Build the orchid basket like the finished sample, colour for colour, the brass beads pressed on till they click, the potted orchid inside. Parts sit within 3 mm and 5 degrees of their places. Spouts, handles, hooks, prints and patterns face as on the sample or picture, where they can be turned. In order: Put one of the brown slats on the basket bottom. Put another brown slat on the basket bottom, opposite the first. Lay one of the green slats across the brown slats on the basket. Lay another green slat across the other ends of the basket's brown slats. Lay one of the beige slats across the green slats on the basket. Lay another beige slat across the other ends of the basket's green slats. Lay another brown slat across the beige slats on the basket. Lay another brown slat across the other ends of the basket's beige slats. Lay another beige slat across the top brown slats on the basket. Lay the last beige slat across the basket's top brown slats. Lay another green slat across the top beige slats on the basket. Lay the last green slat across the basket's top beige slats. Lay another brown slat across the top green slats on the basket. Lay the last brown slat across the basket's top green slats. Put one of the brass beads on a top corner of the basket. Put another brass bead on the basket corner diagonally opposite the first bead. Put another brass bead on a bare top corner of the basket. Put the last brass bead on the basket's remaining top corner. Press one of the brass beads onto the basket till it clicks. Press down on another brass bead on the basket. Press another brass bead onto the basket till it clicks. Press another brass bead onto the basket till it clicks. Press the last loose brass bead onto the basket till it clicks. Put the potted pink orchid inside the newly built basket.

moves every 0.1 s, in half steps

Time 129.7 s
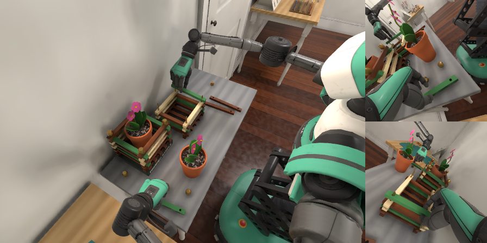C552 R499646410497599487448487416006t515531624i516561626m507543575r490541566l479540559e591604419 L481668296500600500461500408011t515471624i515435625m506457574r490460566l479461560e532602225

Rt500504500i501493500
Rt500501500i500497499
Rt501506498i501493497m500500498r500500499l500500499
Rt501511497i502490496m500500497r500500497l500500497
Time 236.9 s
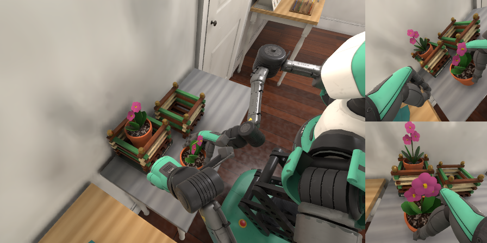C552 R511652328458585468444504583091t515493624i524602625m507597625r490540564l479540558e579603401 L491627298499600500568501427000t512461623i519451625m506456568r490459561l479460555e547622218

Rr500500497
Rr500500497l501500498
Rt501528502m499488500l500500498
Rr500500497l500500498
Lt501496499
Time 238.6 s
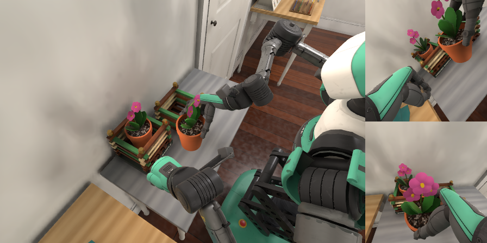C552 R508619343458585469447504584090t514494624i524602626m506598625r490542556l478542551e586584408 L491627298500600500568501427000t512461623i519451625m506456568r490459561l479460555e547622218

R488452579500504500500 Lt501497499i500498500
R486456584
R487464586501504502500
R488472588
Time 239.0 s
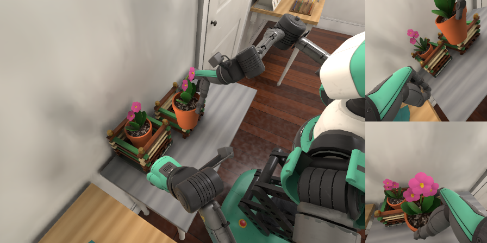C552 R504611361457585470448504585090t514494624i524602626m506598625r490542556l478542551e592584417 L491627298500600500568501427000t512461623i519451625m506456568r490459561l479460555e547622218

R487482591500504500500e535502535
R485492593500504500500e533502532
R487498591t504528502r499501500
R489504585500502500500
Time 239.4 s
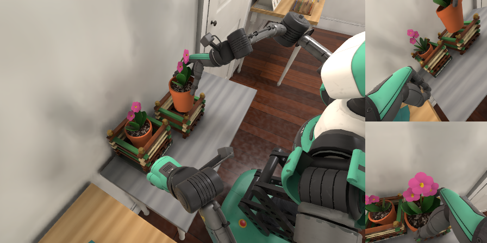C552 R501610380456585471450504586090t515494624i524602626m506598625r490543556l478542551e599585424 L491627298500600500568501427000t512461623i519451625m506456568r490459561l479460555e547622218

R488504579
R490504563501502502500
R495502544501502502500
R498500525
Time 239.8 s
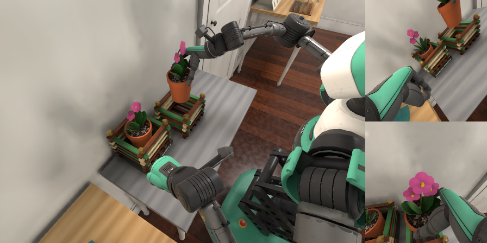C552 R498611391456585471451504587090t515494624i524602626m506598625r490543556l478542551e603588428 L491627298500600500568500427000t512461623i519451625m506456568r490459561l479460555e547622218

R498498512
R500496504
R501496502
hold
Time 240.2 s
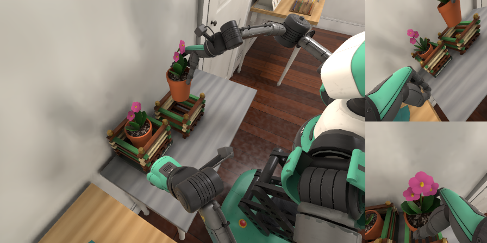C552 R498611393456585471451504587090t516494624i524602626m506598625r490543556l478542551e604588429 L491627298500600500568500427000t512461623i519451625m506456568r490459561l479460555e547622218

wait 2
Rt501528502
R504496498
Li500498500
hold
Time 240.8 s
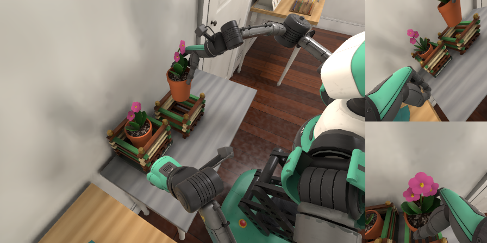C552 R498611393456585471451504587090t515494624i524602626m506598625r490543556l478542551e604588429 L491627298500600500568500427000t512461623i519451625m506456568r490459561l479460555e547622218

R502496499
hold
R502500499
R503512501499500503500
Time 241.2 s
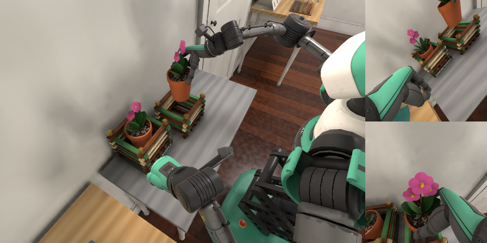C552 R498612393455585471451504587090t514494624i524602626m506598625r490543556l478542551e604588429 L491627298500600500568500427000t512461623i519451625m506456568r490459561l479460555e547622218

R504528500498500505500e511512511
R504550500498500505500e512520512
R503564501497500503500e509530511
R503574501e507536510 Lt501496499
